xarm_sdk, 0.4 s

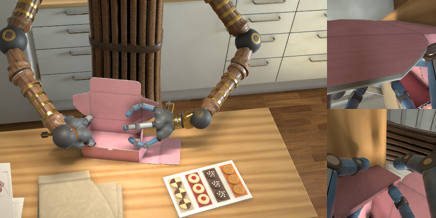R 570 -109 925, -73 2 -68, -54 60 59, 60, tips 0 -43 179, 42 0 179, -4 36 178, -44 -2 179. L 578 97 971, -2 -95 -31, -69 24 -69, 73, tips 0 42 176, 51 0 178, 0 -51 178, -46 -5 178. Base. Camera 1837 227 2365, -70 0 -71, -5 100 5
right.set_servo_cartesian([570.5, -109.1, 925.4, 139.1, -25.5, -117.8])
right.set_gripper_position(259)
right.move_thumb(0.0, -43.1, 179.2)
right.move_index(42.4, -0.1, 179.1)
right.move_middle(-4.0, 36.1, 177.7)
right.move_ring(-43.6, -1.8, 179.3)
left.set_servo_cartesian([578.1, 97.2, 970.9, -114.0, -41.2, -165.1])
left.set_gripper_position(319)
left.move_thumb(0.0, 41.6, 175.9)
left.move_index(51.4, -0.1, 178.3)
left.move_middle(0.1, -51.5, 178.2)
left.move_ring(-46.3, -4.7, 177.8)
base.move(0.0, 0.0, 0.0)

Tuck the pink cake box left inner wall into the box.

right.set_servo_cartesian([572.1, -110.5, 920.3, 140.0, -25.4, -118.2])
right.set_gripper_position(250)
right.move_thumb(0.0, -43.2, 179.2)
right.move_index(42.5, -0.1, 179.1)
right.move_middle(-0.7, 34.4, 175.4)
right.move_ring(-39.5, -2.8, 177.4)
left.set_servo_cartesian([575.0, 95.4, 962.1, -112.0, -41.9, -166.2])
left.set_gripper_position(366)
left.move_thumb(0.0, 52.7, 178.3)
left.move_index(51.7, -0.1, 178.2)
left.move_middle(0.1, -51.6, 178.1)
left.move_ring(-51.3, -0.4, 178.3)
base.move(0.1, 0.1, 0.0)
